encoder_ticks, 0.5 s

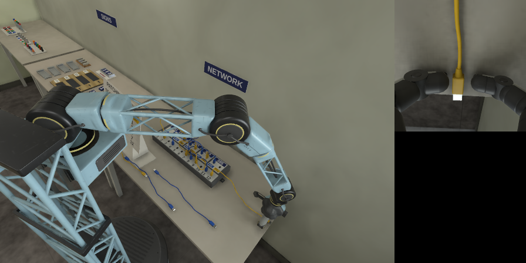R joints 69 82 3 66 -8 32 -44, 363 -729 3, -1 -2 -100, 95 -32 0, 26, tips 0 -26 157, 30 123 158, 0 23 159, -30 125 157. Torso joints 773. Base. Camera -250 -558 1050, 68 26 -69, 41 -91 6
2833,2977,2085,2795,1962,2415,1550,26,0,-26,157,30,123,158,0,23,159,-30,125,157,773,0,0,2048

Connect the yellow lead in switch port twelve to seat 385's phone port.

2833,2977,2085,2795,1962,2414,1550,12,0,-19,158,30,125,157,0,16,160,-30,125,157,772,0,0,2048
